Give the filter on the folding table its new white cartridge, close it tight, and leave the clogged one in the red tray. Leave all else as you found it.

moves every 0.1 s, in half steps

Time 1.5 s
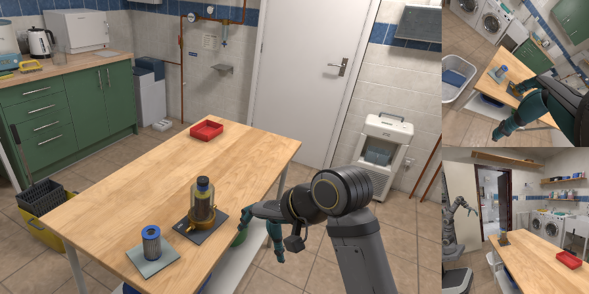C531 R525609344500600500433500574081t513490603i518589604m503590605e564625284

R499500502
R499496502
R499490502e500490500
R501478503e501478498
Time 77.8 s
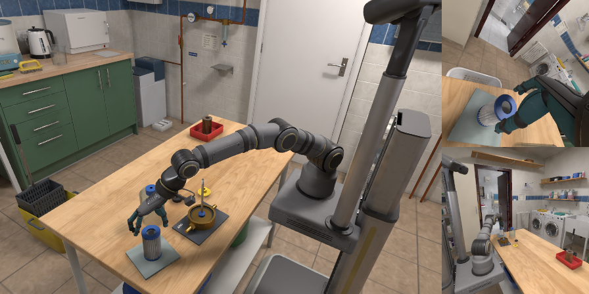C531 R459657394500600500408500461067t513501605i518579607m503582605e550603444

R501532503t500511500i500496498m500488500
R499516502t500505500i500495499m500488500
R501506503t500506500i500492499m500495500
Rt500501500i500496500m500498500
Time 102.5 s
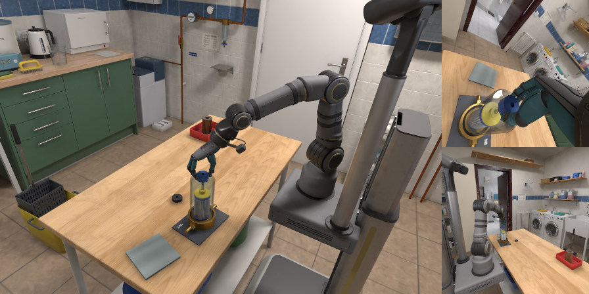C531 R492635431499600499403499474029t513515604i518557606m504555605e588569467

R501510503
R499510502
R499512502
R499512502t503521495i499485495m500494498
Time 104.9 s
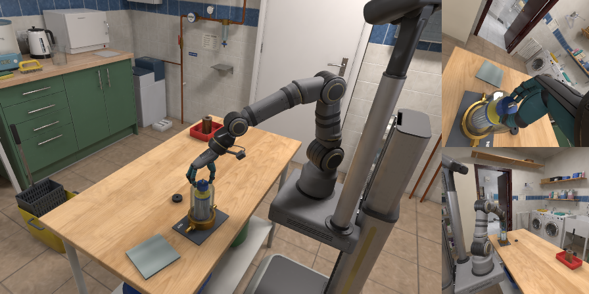C531 R492642431500600499407499463040t514509605i518563606m503561605e586570466

R501458503500488500500t499487500i500516499m500517500
R497452507500488500500t499485500i500518500m500519500
R477462529500488500500t499490500
R454482554500488500500t500497500i500506500
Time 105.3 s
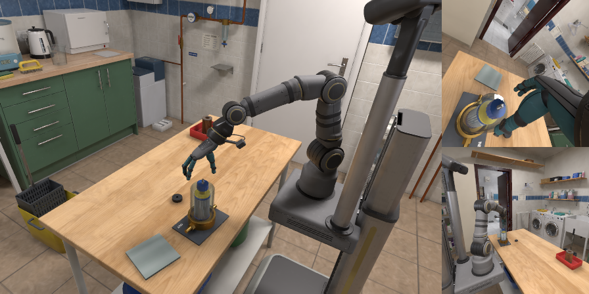C531 R490634433499600499410499456075t513494605i518583606m503581605e587570467

R436516574500488500500
R428544581500488500500e431524500
R431568580500488500500t500501500e423530503
R435582575500488500500
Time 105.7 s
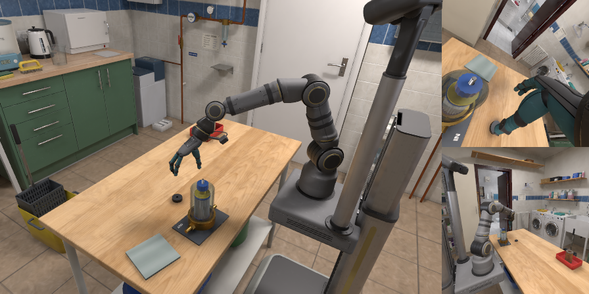C531 R477643447500600500414500449074t513496605i518582606m503582605e575574468

R446594567500488500500
R453602557500488500500
R465602545499488502500
R474598532501488503500
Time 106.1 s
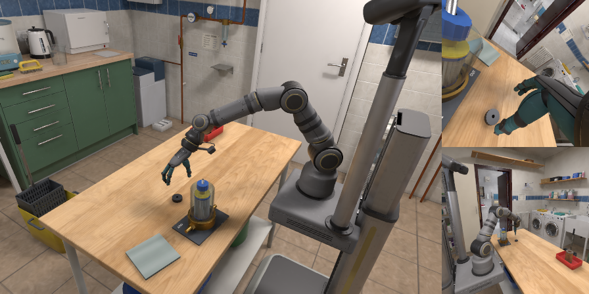C531 R469661457500600499418500442074t513496605i518582606m503582605e561581472

R486584520501488503500
R493570510500488500500
R497548505500490500500
R498530504500492500500
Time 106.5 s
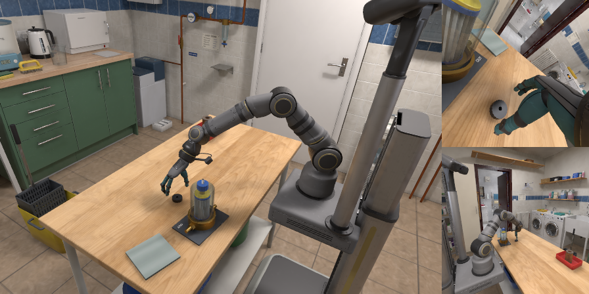C531 R467673458500600500422500437074t513496605i518582606m503582605e554588475

R500514500
hold
R501500503
hold
hold
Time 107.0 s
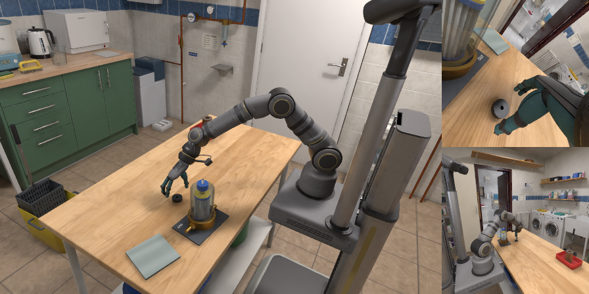C531 R467674458500600500423500436074t513496605i518582606m503582605e553589476

R502514501t500502500i500498500m500497500
R502530501t500508500i500493500m500492500
R502542501t500511500i500489500m500488500
R502540501t500511500i500490500m500488500
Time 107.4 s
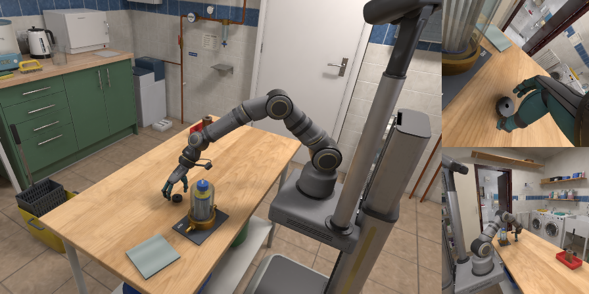C531 R467680458500600500423500436056t513504605i518574606m503573605e552590477

R501528503t500510500i500490500m500488500
R501514503t500510500i500490500m500488500
Rt500510500i500489500m500495500
R500500500t500509500i500494500m500495500
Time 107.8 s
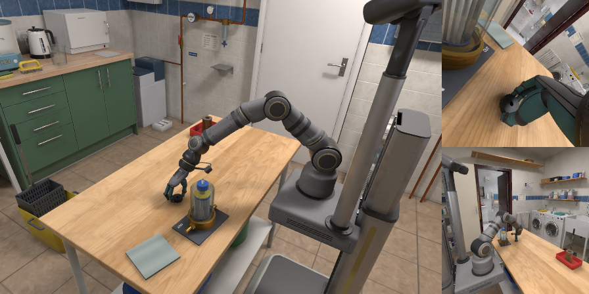C531 R467682458500600500423500436034t513515605i518562606m503562605e551592478

Rt500503500i500495500m500496500
R500498500500496500500t500505499i500494499m500497500
R501488503500484500500t501512497i499490497m501496498
R501476503500470500500t501516496i499489497
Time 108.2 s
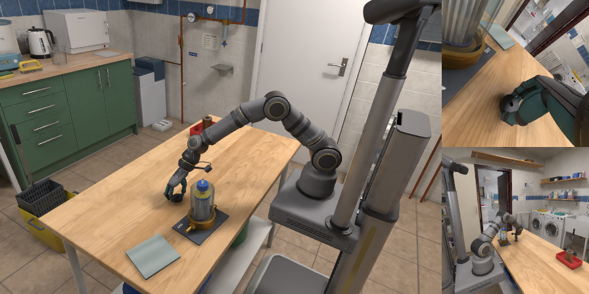C531 R467682458500600500427500432031t513516605i518560605m503559605e550592478

R501460503500460500500
R502452501500456500500t502518496i500487497m500495499
R502440501500454500500t502517496m500494499
R502430501500454500500t502519496i500486497e496506500
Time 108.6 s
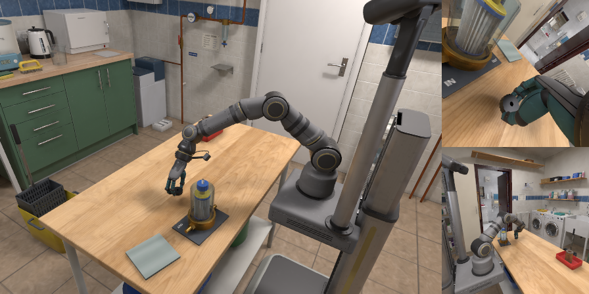C531 R468672458500600500448500414030t513516604i518560605m503559605e550593480

R504418497500454500500t502520495i499485496e495506496
R507408495498456499500e495506496
R511400490498456499500
R516396485498456499500
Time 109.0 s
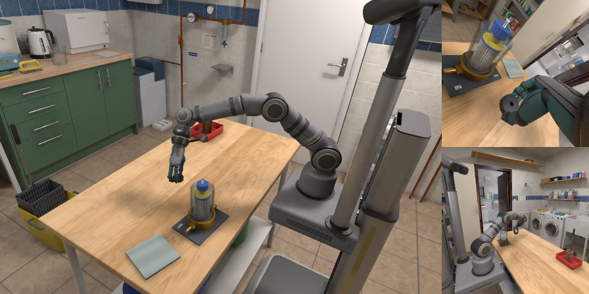C531 R469656457500600500474500403030t513517604i518560605m503559605e549594479

R523398475500454500500
R531402468500454500500
R540408457500454500500
R548418450501456498500
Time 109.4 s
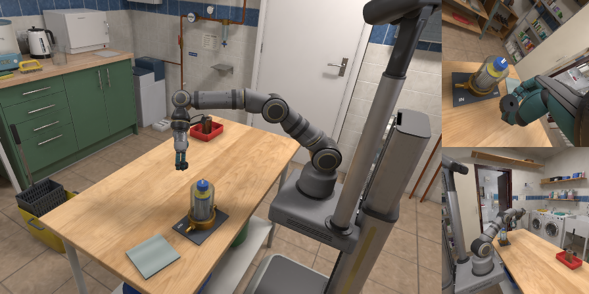C531 R475638450499600500503500400030t513517604i518560605m503559605e549594477

R554428442499456497500
R560438435499456497500
R562448436498454499500
R561462438500454500500
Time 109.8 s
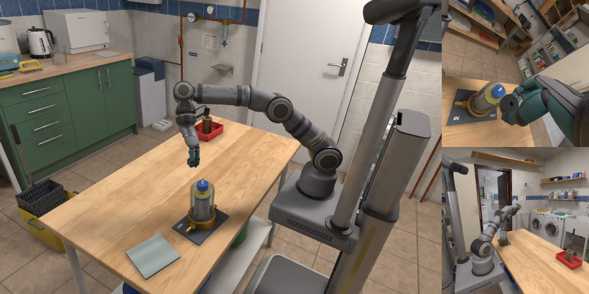C531 R485627439500600500531500405030t513517604i518560605m503559605e551592472

R553482445500456500500
R544502455500456500500
R530520470498456499500
R516528485499456497500
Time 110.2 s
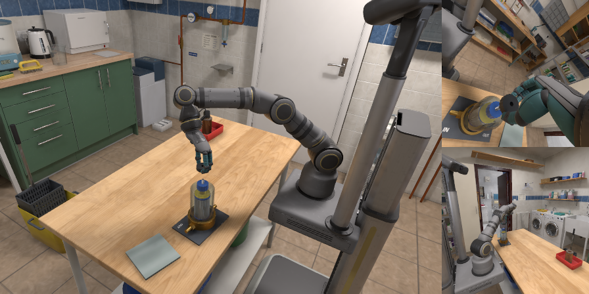C531 R492628431500600500556500417030t513517604i518560605m503559605e551591468

R506528496499462497500
R502520501500472500500
R502512501500484500500t503520495
R501506503
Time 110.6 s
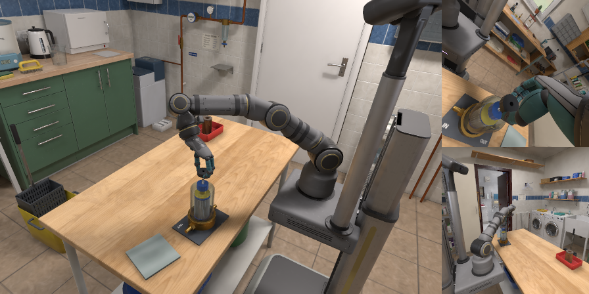C531 R493632431500600500568500427030t513517604i518560605m503559605e547596466

hold
hold
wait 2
R500502500
R500506500
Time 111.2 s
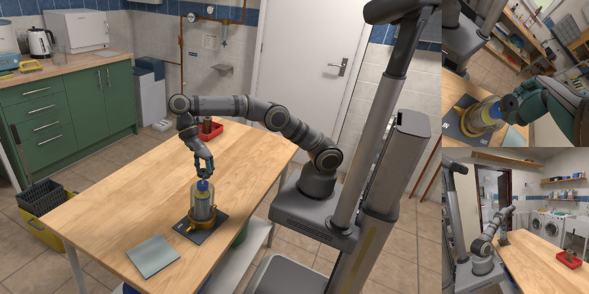C531 R492632431500600500569500427030t513517604i518560605m503559605e547597466

R500508500
R500506500
R499506502
R501506503
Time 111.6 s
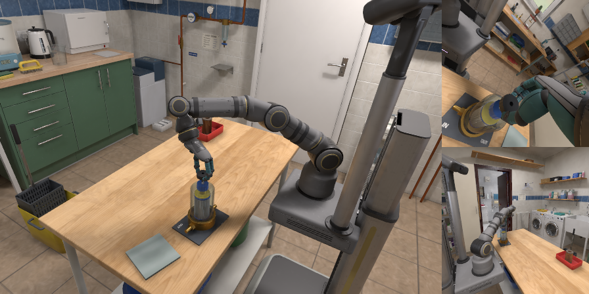C531 R492634430500600500569500427030t513517604i518560605m503559605e547597466

R501506503
R501504503
R501504503
R501504503
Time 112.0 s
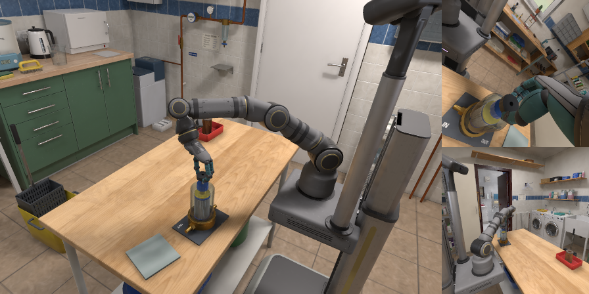C531 R492635430501600500569500427030t513517604i518560605m503559605e547597466

R501504503
R501506503
R501508503
R501508503
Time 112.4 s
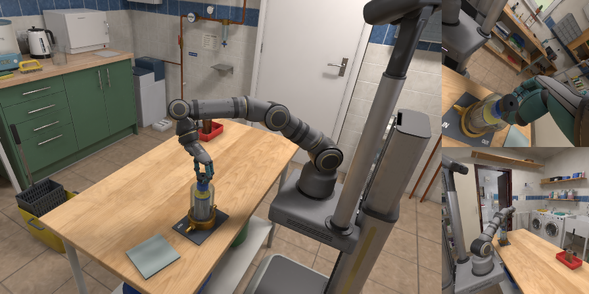C531 R492636430500600500569500427030t513517604i518560605m503559605e547597466

R501510503
R501510503
hold
hold
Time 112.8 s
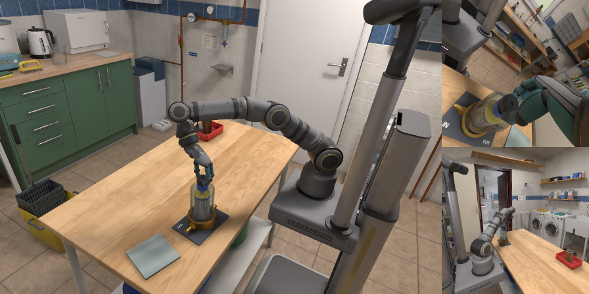C531 R492638430500600500569500427030t513517604i518560605m503559605e547596466

hold
R500500504500512500500
R500500504500528500500t502517496i499486497
R499498502500564500500t502516496i499487497
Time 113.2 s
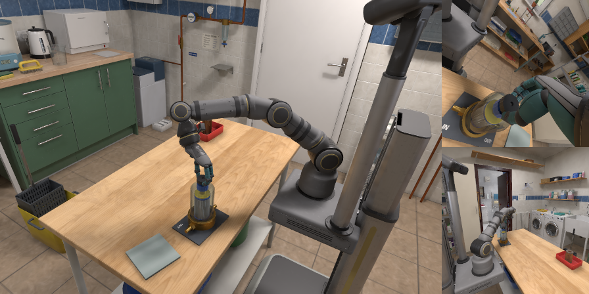C531 R492638430500600500561500421030t513517604i518560606m503559605e549594467

R499498502500596500500m500495499e576416521
R500498504499620502500t502515497
R500500504499628502500i499488497m500496499
R500500504500630500500t502515497
